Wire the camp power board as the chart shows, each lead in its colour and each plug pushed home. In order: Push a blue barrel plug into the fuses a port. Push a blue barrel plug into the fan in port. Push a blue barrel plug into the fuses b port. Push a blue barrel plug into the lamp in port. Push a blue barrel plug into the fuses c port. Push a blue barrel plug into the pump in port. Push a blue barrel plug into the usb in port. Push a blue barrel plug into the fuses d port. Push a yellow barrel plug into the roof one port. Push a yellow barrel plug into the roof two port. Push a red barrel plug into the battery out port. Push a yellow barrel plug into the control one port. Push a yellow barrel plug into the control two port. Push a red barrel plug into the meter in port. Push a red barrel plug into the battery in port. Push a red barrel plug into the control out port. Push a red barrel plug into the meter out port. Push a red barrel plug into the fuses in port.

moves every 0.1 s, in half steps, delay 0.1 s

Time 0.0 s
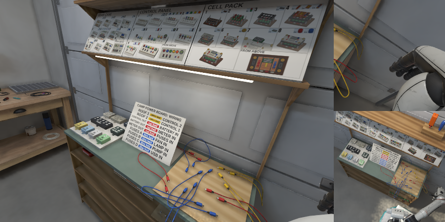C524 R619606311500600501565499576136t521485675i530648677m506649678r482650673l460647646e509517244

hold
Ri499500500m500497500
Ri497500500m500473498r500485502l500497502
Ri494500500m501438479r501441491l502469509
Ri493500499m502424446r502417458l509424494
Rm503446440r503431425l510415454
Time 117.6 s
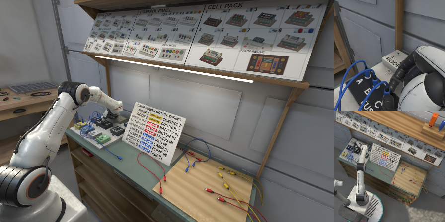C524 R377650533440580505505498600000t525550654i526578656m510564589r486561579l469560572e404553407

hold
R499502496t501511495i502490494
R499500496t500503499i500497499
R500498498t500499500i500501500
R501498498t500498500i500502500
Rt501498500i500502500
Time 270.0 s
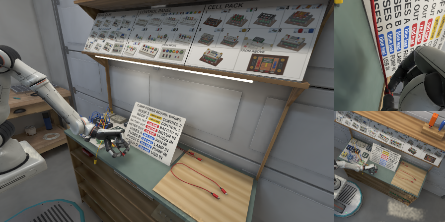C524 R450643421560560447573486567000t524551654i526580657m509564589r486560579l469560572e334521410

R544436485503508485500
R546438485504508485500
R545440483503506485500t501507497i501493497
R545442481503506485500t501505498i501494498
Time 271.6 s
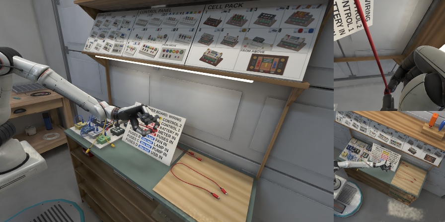C524 R493591405569539439571450550000t525551654i526579656m509564589r485561579l469560572e339523406

R546448478501504485500t501512495i502489494
R538452480501504485500t502513495i502488494
R531462484502502489500
R522472489500502492500
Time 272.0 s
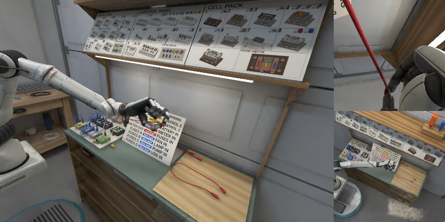C524 R504580400570533437568443546000t525551654i526579656m509564589r485561579l469560572e345525406

R511484493t501512495i502489494
Rt501510496i502490495
Rt501506497i501494497
Rt501505498i501495498
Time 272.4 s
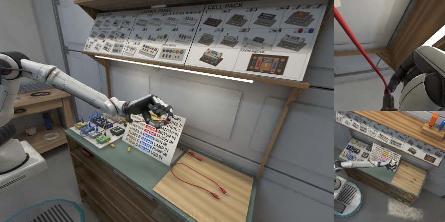C524 R507576399571531436567441545000t525551654i526579657m509564589r485561579l469560572e347526406

hold
hold
hold
hold
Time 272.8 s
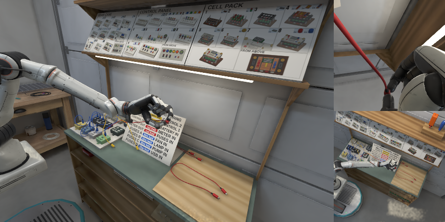C524 R507576399571530436566441545000t525551654i526579657m509564589r485561579l469560572e347526406

hold
hold
hold
hold
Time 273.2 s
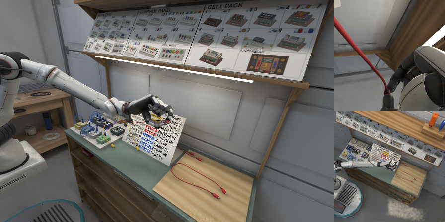C524 R507576399571530436566441545000t525551654i526579657m509564589r485561579l469560572e347526406

R503500487504502499500
R508504475506504499500
R516508463506504499500
R519510458506504499500
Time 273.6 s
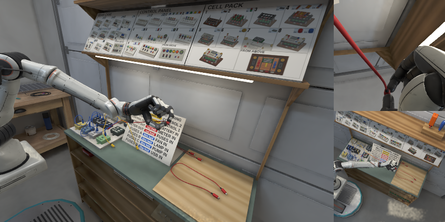C524 R508577397570532436567439543000t525551654i526579657m509564589r485561579l469560572e348527406

R519510452507506496500
R519510452507506496500
R521510452508506498500
R521510452507508496500
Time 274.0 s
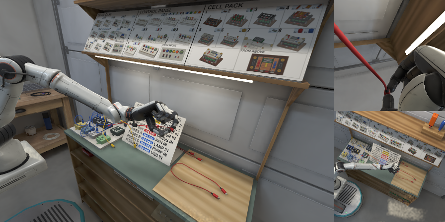C524 R513580387568534435567436537000t525551654i526579657m509564589r485561579l469560572e353530404

R521510450507508496500t501506498i501494497
R521512450507506496500
R521508450507506494500t501506497
R519510452507506494500t501508497i501493497
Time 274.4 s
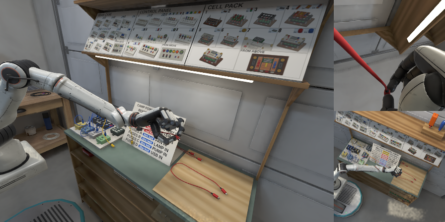C524 R518583376565537434568433530000t525551654i526579657m509564589r485561579l469560572e359534401

R521510452507506496500t501506498i501495498
R521510452507506496500
R519512452507506494500
R519510452506504492500
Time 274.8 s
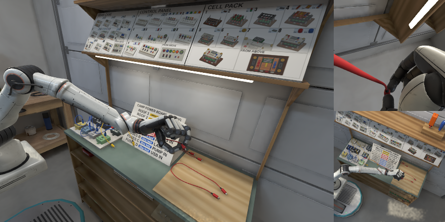C524 R524586365563539433567430522000t525551654i526579657m509564589r485561579l469560572e364538398

R519510452506504492500i501494497
R519510452507506494500i501495497
R519510452507506494500
R519510452506504492500
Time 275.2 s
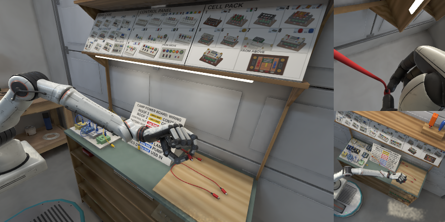C524 R529589355562540432565426515000t525551654i526579657m509564589r485561579l469560572e370544395

R519512452506504492500t501507497i501493497
R519512452506504492500t501506498i500495498
R519510458506504492500
R515508461504504493500t501507497i501494497
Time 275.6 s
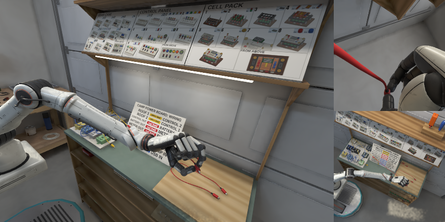C524 R534592344562541433562422509000t525551654i526579657m509564589r485561579l469560572e375550391

R509506471502502493500t501509496i501492496
R505504480503502495500t502510495i502491495
R502500491t502509496i502492496
R500498498t501505498i501495498
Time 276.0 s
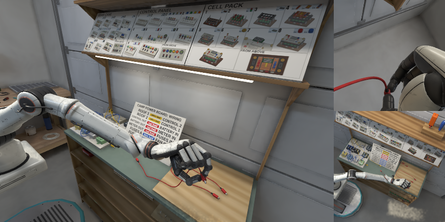C524 R537594337562541433559419505000t525551654i526579657m509564589r485561579l469560572e379556389

hold
hold
hold
hold
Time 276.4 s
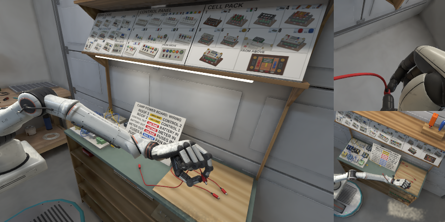C524 R537594337562541432559419505000t525551654i526580657m509564589r485561579l469560572e379556389

hold
hold
R488478517507500496500
R474454537516500490500t501506497i501494496
R462430557525500486500t501507497i501493496
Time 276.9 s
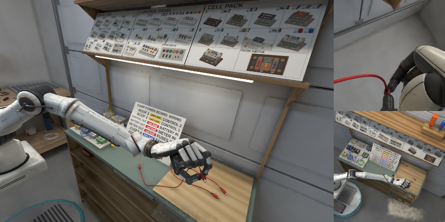C524 R536591340563541434557418502000t525551654i526580657m509564589r485561579l469560572e378555389

R455422569533500482500t501509496i501491495
R451410578536500479500t502511495i502490495
R449408580538500478500t502512494i502489494
R448408581538500478500t502514494i503487493
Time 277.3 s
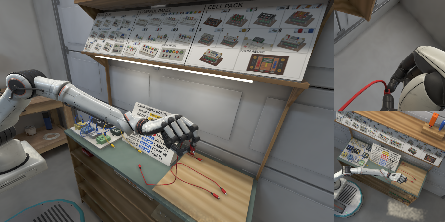C524 R526574355570546446544412482000t525551654i526579657m509564589r485561579l469560572e368541396

R448410581538500478500t502515493i503486492
R447410579540500478500
R448410581542498477500
R448410581540496478500
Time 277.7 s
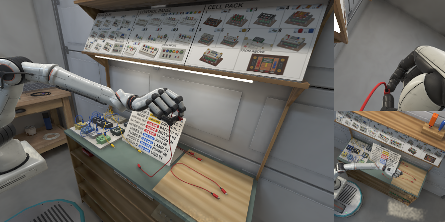C524 R516555373579547461529415456000t525552654i527579657m509564589r485561579l469560572e354530402

R449412578539496476500
R451412578541496476500
R450414580542494477500
R446418581544494479500
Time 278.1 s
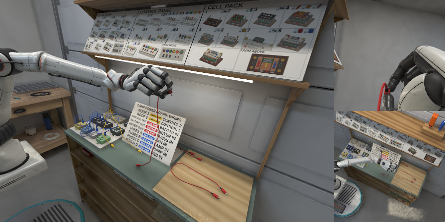C524 R505536391589541478516428432000t525552654i527579657m509564589r485561579l469560572e341524405

R440428583545492481500
R426450584546492485500
R413476583543492492500i502484491
R408512578537492499500
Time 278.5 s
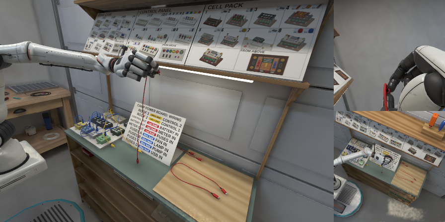C524 R491523410594533496512453413000t525552654i526579657m509564589r485561579l469560572e329519407

R406544570531492507500
R410568563524494513500
R413578558518494516500
R414588554515494519500
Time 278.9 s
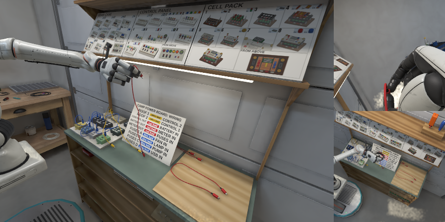C524 R471534425593536507518473405000t525552654i526579657m509564589r485561579l469560572e314516403

R415590549511494520500
R415594547509492520500
R417592547507492521500
R417594549505492521500
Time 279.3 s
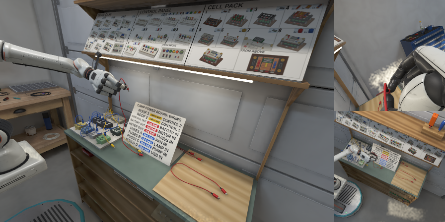C524 R452554436587546515525483405000t525552654i526579657m509564589r485561579l469560572e304516398

R418594553503492522500
R423594558501492520500
R429594565501492520500
R440594576499492521500
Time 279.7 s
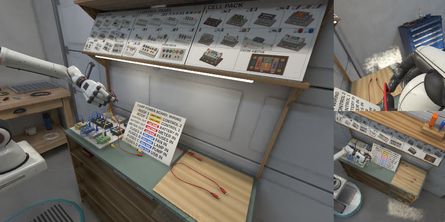C524 R434575448580557520532488406000t525552654i526579657m509564589r485561579l469560572e301516395

R451590586497492521500
R464584597496494519500
R478576604498496517500
R492570611499500515500
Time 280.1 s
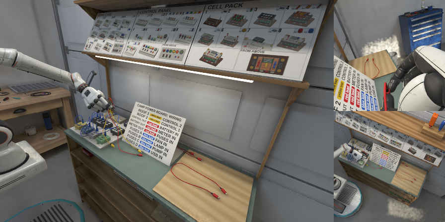C524 R424594468571567521537491407000t525552654i526579657m509564589r485561579l469560572e308516403

R505560614503502512500
R516552616506504509500
R523546610508506506500
R526548605509506504500
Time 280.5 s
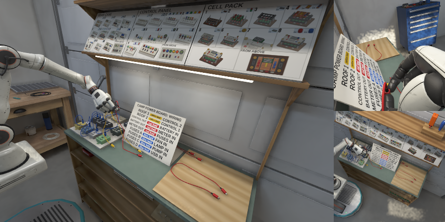C524 R425607492567572520533495406000t525552654i526579657m509564589r485561579l469560572e320521425

R527552603511508503500
R525562595511508503500
R523574587509508504500
R519586569505506503500
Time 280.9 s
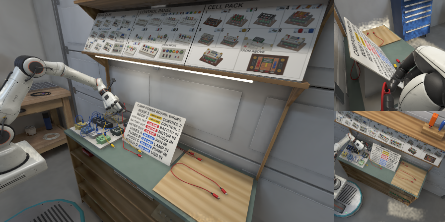C524 R430620514566573518526501403000t525552654i526579657m509564589r485561579l469560572e330534447

R512592549501502504500
R507586527499500504500
R502570510497498503500
R498538500
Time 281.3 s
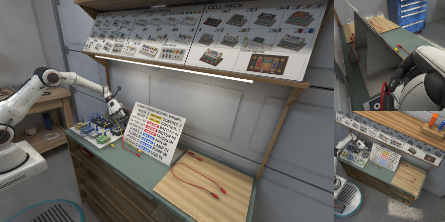C524 R433639524564575515522501402000t525552654i526579657m509564589r485561579l469560572e337549461

R498512499
hold
Rt501511495i502488494
Rt500507497i501492496m500500499
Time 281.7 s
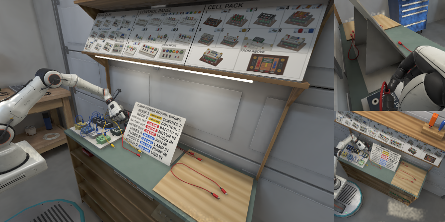C524 R432642524564576515523500403000t525552654i526579657m509564589r485561579l469560572e338551463

hold
R501498498
Rm500500501
hold
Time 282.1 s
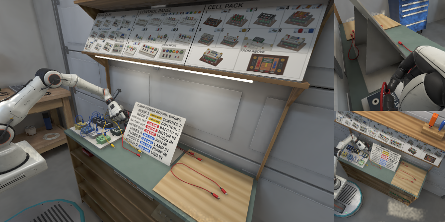C524 R433642524564576515523500403000t524552654i526579657m509564588r485561579l469560572e338551462

hold
R519500502
R536504506501502498500
R541512507
R534516506t501509496i502490495
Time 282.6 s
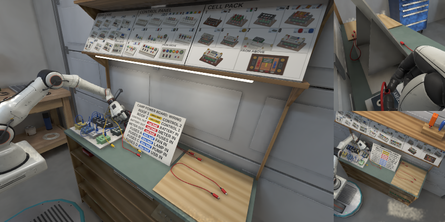C524 R437642525564575515523500403000t524552654i526579657m509564589r485561579l469560572e340554464

R523518503t501510495i502489494
R508518500498498500500t501509496i502490495
R501516498t501508497i502491496m500500499
R500514498t501507497i501492496
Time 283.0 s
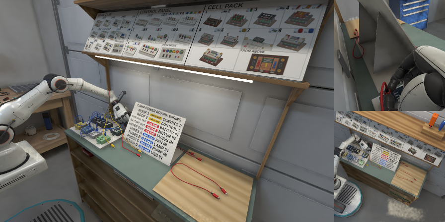C524 R442647526564576515523500403000t524552654i526579657m509564589r485561579l468560572e343559466

R500514498i501492496
R501514498t502509496i502490495m500500501
R501512498t501511496i502489495
Rt501513495i502488494
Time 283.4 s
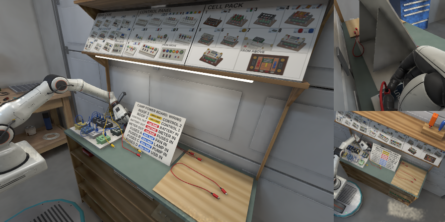C524 R442649526564575515523499403000t525551654i526579656m509564588r485561579l468560572e343560466

Rt501514494i502486493
Rt502516493i503485492
Ri503484491
R501510498
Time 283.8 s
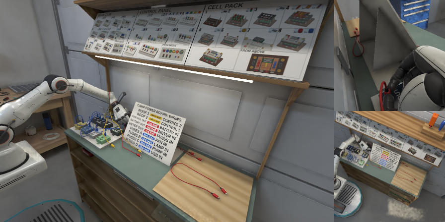C524 R442649526564575515523500403000t525551654i526579656m509564589r485561579l468560572e343560466

R501518498
R501526498
R501528498500500500500
R501522498
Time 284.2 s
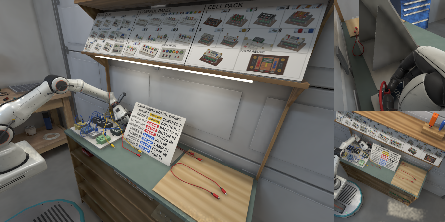C524 R442650526564575515523500403000t525551654i526579656m509564589r485561579l468560572e344561467

R501520498
R501518498
R501512498
R501506498
R501504498
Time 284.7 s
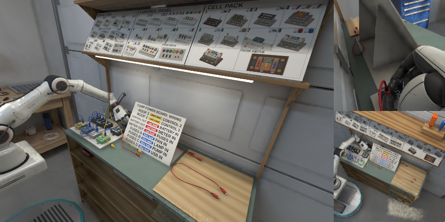C524 R442650526564575515523500403000t525551654i526579656m509564589r485561579l468560572e344561467

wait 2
R501502498t501515494i503486493m500499501r500500501l501499501
R501500498t500506497i501495496m500498507r500499502l501498505
Rt499497500i499506500m500499508r501497507l502497509
R501498498t499493501i498509500m500498512r501497512l501498507
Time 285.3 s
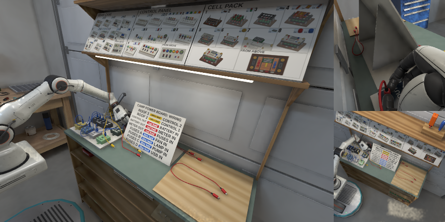C524 R442650526564575515523500403000t525551654i527579656m509563591r485561580l469559573e343561467

R499498496t499493501i498510501m500497507r500498510l501499505
R495494495i499505501m500498505r500499506l500499504
R482486494498498500500m500501503r500500503l501499505
R469472493498496500500i500499500l501499506
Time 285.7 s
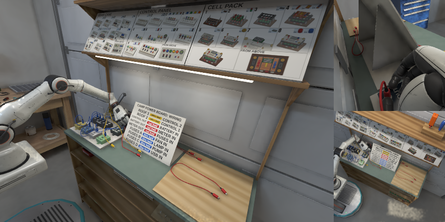C524 R441650526564575515523499403008t524545654i525589657m509560602r486557592l469556582e343560466

R463446491502496500500t500501500l501500502
R465420490510498498500m499501501l500500499
R470404489521504495500
R472404486533510490500
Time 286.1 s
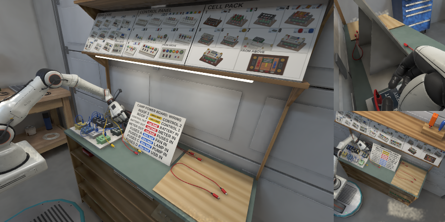C524 R434639524565574519526502403009t524545654i525589657m509561605r486557594l470555586e338549461

R462414480537512491500
R446430472535512493500
R432450465532512496500
R423470461528510497500
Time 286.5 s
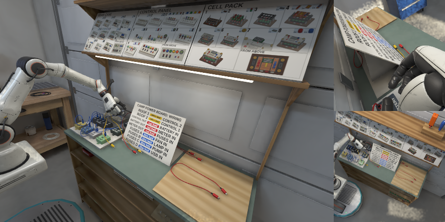C524 R426620521571563532520526405009t524545654i525589657m509562605r486557594l470555585e329533447

R414484459527508500500
R413492457527508502500
R411494456530508503500
R411494456530508503500
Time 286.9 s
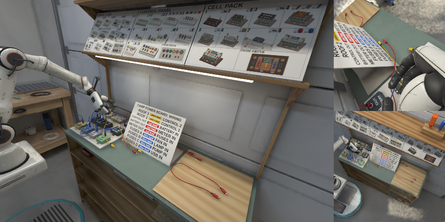C524 R408615513574553541515546413009t524545654i525589657m509562605r486557594l470555585e318523431

R411492454530508505500
R415494457528508506500
R427496464526506506500
R444498472522504505500
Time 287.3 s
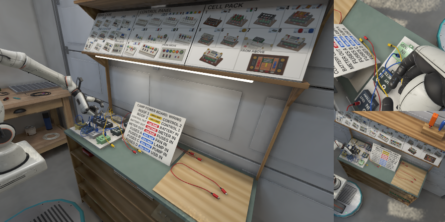C524 R389613504576544548509566425009t524545654i525589657m509562605r486557594l470555585e309517413

R471498484512502505500
R492500494503500503500
hold
hold
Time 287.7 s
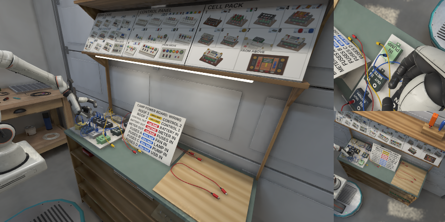C524 R381613500575541551506573432009t524545654i525589657m509562605r486557594l470555585e307516404

hold
hold
R504498501492492500500
R509498502481482498500
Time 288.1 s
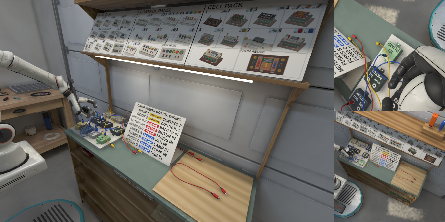C524 R381613500575542551507573432009t524545654i525589657m509562605r486557594l470555585e307516404

R511498503475476498500
R511498503471472499500
R514498505469470499500
R514498505469470499500
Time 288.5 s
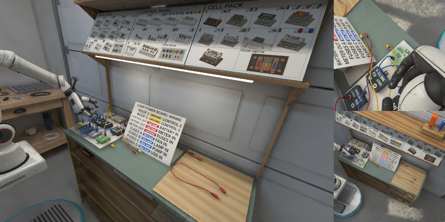C524 R383613501565552556522557421009t524545654i525589657m509562605r486557594l470555585e307516405

R514498505471470499500
R514496507471470499500
R514496507469470499500
R512498507469472499500
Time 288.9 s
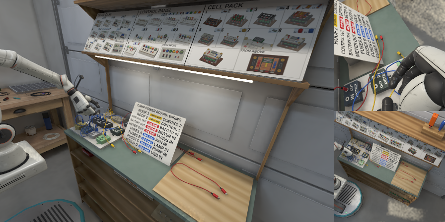C524 R385614503552565556542538417009t524545654i525589657m509562605r486557594l470555585e308516406

R512498507469472499500
R512498507469472499500
R514498507471470499500
R513498509471470499500
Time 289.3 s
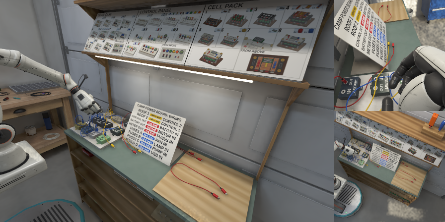C524 R387614505540578549560518422009t524545654i525589657m509562605r486557594l470555585e309516409

R513498509469472499500
R513498509469472499500
R513498509469472501500
R511498510469472501500
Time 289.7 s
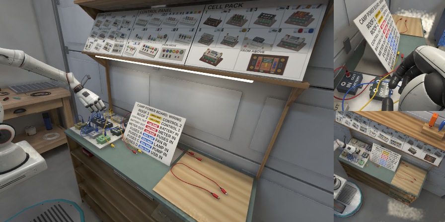C524 R390615506530588536577500436009t524545654i525589657m509562605r486557594l470555585e310517412

R511498512469470501500
R511498512469470501500
R511500510469472501500
R511500510469472499500
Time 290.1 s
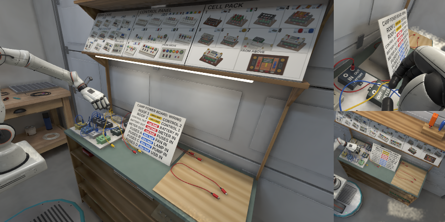C524 R392615509522596519589488456009t524545654i525589657m509562605r486557594l470555585e312518417

R511500512467470502500
R509500512467470502500
R511502512467470502500
R509502512467470502500
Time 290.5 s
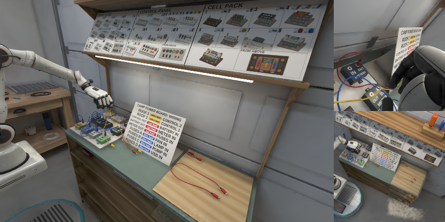C524 R394615510519598498596481482009t524545654i525589657m509562605r486557594l470555585e314519422

R509502510467472502500
R507502511467472502500
R507502511467470502500
R509502510468470504500
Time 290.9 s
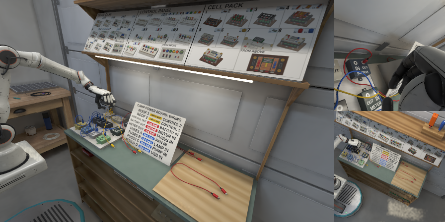C524 R396616512520595477598481509009t524545654i525589657m509562605r486557594l470555585e316521428

R509502510466470504500
R507504511466472502500
R505504511467472502500
R506504509468472504500
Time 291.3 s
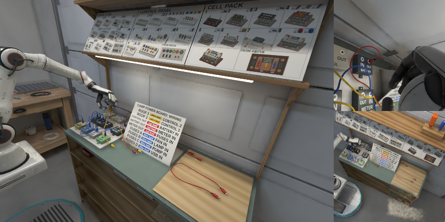C524 R397617514526587457593490534009t524545654i525589657m509562605r486557594l470555585e318524434

R506504507472476503500
R503502505480482501500
R500500502490490500500
hold
